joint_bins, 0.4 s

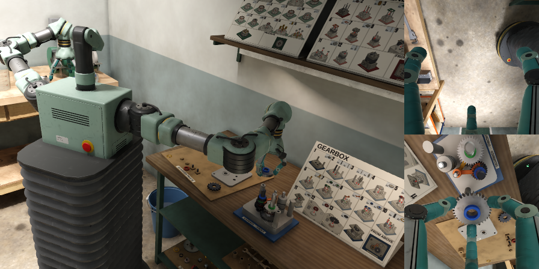R joints 92 108 -81 99 -133 125 34, 223 -646 196, 0 0 -100, -6 100 0, 53, tips 0 -35 146, 32 18 146, -28 16 146. L joints 121 64 -101 87 -129 136 -117, 460 449 321, 0 0 -100, 0 -100 0, 142, tips 0 82 147, 71 -41 147, -71 -41 147. Torso joints 355. Base. Camera -868 -699 842, 86 25 -44, 32 -94 9

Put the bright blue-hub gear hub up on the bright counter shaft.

120 139 136 110 129 128 116 69 128 128 128 128 128 128 128 128 128 128 128 128 128 128 128 128 255 128 128 128 128 128 128 128 128 128 128 128 128 128
